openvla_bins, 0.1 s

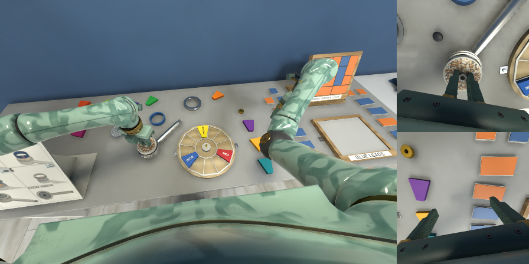R 395 -91 615, 0 52 85, 91 -35 21, 110. L -225 47 565, 1 52 85, 97 21 -14, 17. Base. Camera 1395, 0 -53 -85

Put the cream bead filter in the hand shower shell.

128 128 128 128 128 128 255 128 132 134 128 128 128 34 128 128 128
